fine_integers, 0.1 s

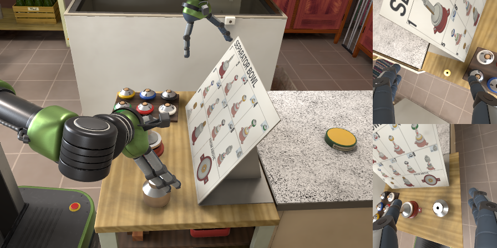R 592 -253 189, 49 42 -76, 26 -91 -33, 126, tips 0 -75 146, 12 74 147, -12 74 147. L 679 253 206, 37 -20 -91, -89 -35 -29, 126, tips 0 75 145, 12 -74 147, -12 -74 147. Base. Camera 645 -745 651, -2 79 -61, 100 5 4
59194,-25317,18869,-26133,-2224,-7788,12610,0,-7484,14560,1151,7362,14674,-1152,7362,14674,67948,25302,20628,-24541,17516,-6565,12610,0,7517,14543,1151,-7410,14652,-1152,-7410,14652,0,0,0

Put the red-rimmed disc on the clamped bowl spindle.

58650,-26134,18975,-26029,-2193,-7858,12610,0,-7483,14560,1151,7360,14675,-1152,7360,14675,67387,24460,21166,-24436,17496,-6544,12610,0,7519,14542,1151,-7410,14652,-1152,-7410,14652,0,-20,-11
